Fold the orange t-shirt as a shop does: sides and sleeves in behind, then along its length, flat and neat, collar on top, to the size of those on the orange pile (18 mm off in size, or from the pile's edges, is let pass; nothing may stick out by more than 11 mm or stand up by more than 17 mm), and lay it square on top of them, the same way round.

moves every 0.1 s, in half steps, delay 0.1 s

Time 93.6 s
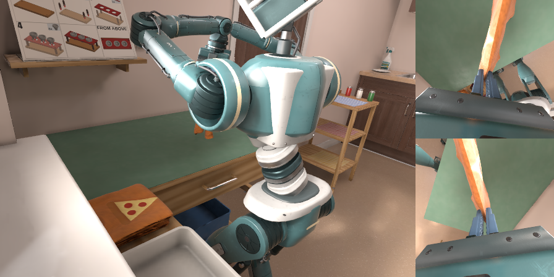C523 R509557552485599503403485517008e589524559 L503558514484599502597516483007e455510464

R532498515501530504500 L495498525501530504500
R532498515501530504500 L492496527501530504500
R532498513501530504500 L494496527503530505500
R530496511501530504500 L494496527503530505500
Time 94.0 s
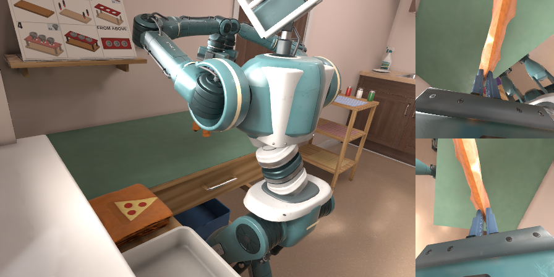C523 R516557555482598507409481537008e597524559 L502557519482598507591519463007e456511465

R528496510503530505500 L496498530503530505500
R528496510503530505500 L496498530501528504500
R527498510503526503500e528494496 L496498528501526504500
R523498507502524502500e524492495 L497498524503524505500
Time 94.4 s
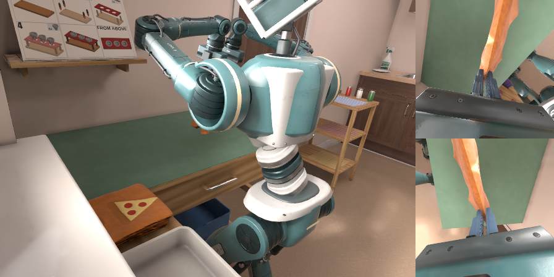C523 R522556557481597513420477555008e604525559 L500557525481597513580523445007e457512467

R517498506502520502500 L498498520503520503500
R514498503502516502500 L498498518502516502500
R512500503502512500500 L499498514502512502500
R508500502502508500500 L500498510502508502500
